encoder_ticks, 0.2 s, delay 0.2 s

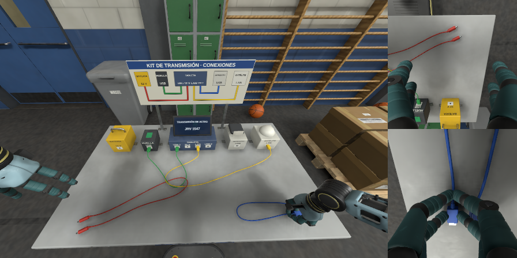R joints 77 101 -118 124 65 -56 27, 266 -417 16, 0 -2 -100, 100 5 0, 0, tips 19 -3 132, 19 6 132, -19 14 131, -19 -13 131. L joints 91 112 -80 131 97 -98 -71, 285 429 254, 0 0 -100, 0 100 0, 112, tips 19 66 131, 19 -66 131, -19 -66 131, -19 66 131. Torso joints 735. Base. Camera 132 0 639, 72 -1 -70, -1 -100 0
2922,3202,708,3459,2790,1412,2356,0,19,-3,132,19,6,132,-19,14,131,-19,-13,131,3086,3327,1136,3542,3148,929,1241,112,19,66,131,19,-66,131,-19,-66,131,-19,66,131,735,0,0,2048

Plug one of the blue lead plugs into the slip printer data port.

2956,3214,810,3508,2862,1286,2256,0,19,25,112,19,-34,99,-19,-26,103,-19,26,103,3086,3326,1136,3541,3148,928,1241,112,19,66,131,19,-66,131,-19,-66,131,-19,66,131,735,0,0,2048
